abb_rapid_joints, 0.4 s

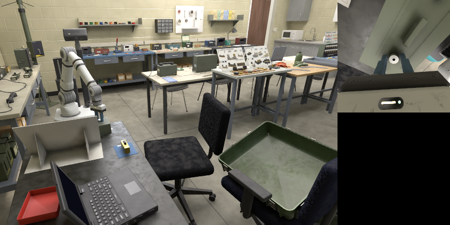R joints -29 19 115 0 46 -103, 457 222 788, -1 0 -100, -75 -66 1, 34. Torso joints 305. Base. Camera 1983 175 1448, -86 34 -39, 37 93 -1
MoveAbsJ [-29.0,18.8,115.3,0.3,46.4,-102.5], vmax, fine, tool0;
g_MoveTo 34.4;
Set_torso [305.0];
Set_base [0.0,0.0,0.0];

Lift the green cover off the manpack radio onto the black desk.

MoveAbsJ [-29.0,17.4,114.8,0.3,48.3,-99.6], vmax, fine, tool0;
g_MoveTo 35.8;
